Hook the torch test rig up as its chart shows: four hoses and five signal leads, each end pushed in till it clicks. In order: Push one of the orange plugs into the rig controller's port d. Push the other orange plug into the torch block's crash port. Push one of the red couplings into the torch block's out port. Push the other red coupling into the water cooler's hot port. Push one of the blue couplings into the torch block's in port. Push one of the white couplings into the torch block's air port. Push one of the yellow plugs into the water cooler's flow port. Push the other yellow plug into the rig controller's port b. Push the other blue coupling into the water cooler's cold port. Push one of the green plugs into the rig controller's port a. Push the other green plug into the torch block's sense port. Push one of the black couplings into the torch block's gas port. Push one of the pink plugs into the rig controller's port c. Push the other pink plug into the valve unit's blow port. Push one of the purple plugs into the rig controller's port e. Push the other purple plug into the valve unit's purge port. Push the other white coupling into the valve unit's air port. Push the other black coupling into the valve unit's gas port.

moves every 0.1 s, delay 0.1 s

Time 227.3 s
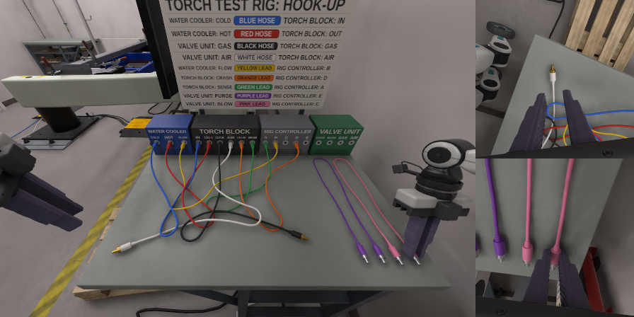C541 R611620292500591459600499499013e629535251 L417580294516598510447500585027e360537232 E501541

R499481501500501500500e500493499
R495464504500504500500e500488498
R481463516500518500500e496489507
R467472530499533501500e490491520
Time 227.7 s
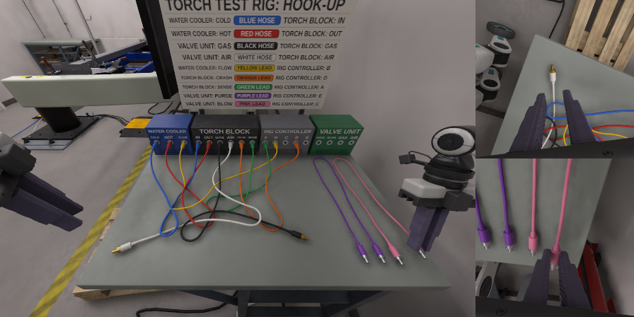C541 R609610293498592460600499493013e630532250 L417580294516598510447500585027e360537232 E501541

R459481538499541501500e488493524
R457486540499543501500e489496520
R457488540500543500500e491496515
R457489541501544500500e494496509
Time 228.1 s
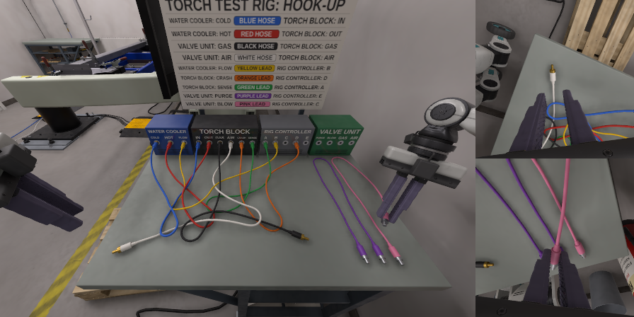C541 R589602312472591469572499431013e624529260 L417580294516598510447500585027e360537232 E501541

R459491541501544501500e496495505
R462492540501544501500e497496504
R465493540500544501500e497495503
R467494541501544501500e496493504
